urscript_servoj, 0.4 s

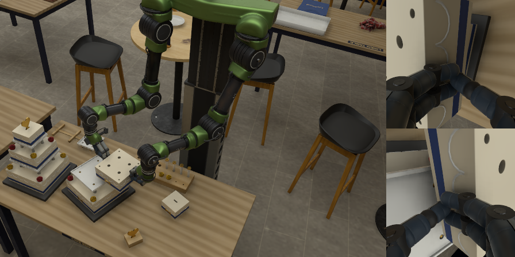R joints 25 1 102 1 -103 -100, 454 -293 956, 17 64 -75, 20 73 66, 0, tips 0 -9 145, 12 -2 144, -12 -1 144. L joints -28 18 80 1 -97 -76, 496 -106 957, -17 -64 -75, 19 73 -66, 0, tips 0 8 145, 12 0 144, -12 1 144. Torso joints 768. Base. Camera 1471 528 2293, -70 -26 -66, -41 91 7
servoj([0.4366, 0.0113, 1.7752, 0.0219, -1.7931, -1.7431]) # right
rq_move(255) # right
set_thumb([0.000, -0.009, 0.145]) # right
set_index([0.012, -0.002, 0.144]) # right
set_middle([-0.012, -0.001, 0.144]) # right
servoj([-0.4934, 0.3162, 1.3881, 0.0211, -1.7010, -1.3294]) # left
rq_move(255) # left
set_thumb([0.000, 0.008, 0.145]) # left
set_index([0.012, 0.000, 0.144]) # left
set_middle([-0.012, 0.001, 0.144]) # left
set_torso([0.768])
set_base([0.000, 0.000, 0.0000])

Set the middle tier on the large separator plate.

servoj([0.6096, 0.1570, 1.5961, 0.0138, -1.7595, -1.8863]) # right
set_thumb([0.000, -0.006, 0.144]) # right
set_index([0.012, 0.005, 0.146]) # right
set_middle([-0.012, 0.004, 0.146]) # right
servoj([-0.6384, 0.5480, 1.0284, 0.0153, -1.5680, -1.2274]) # left
set_thumb([0.000, 0.005, 0.144]) # left
set_index([0.012, -0.006, 0.146]) # left
set_middle([-0.012, -0.005, 0.146]) # left
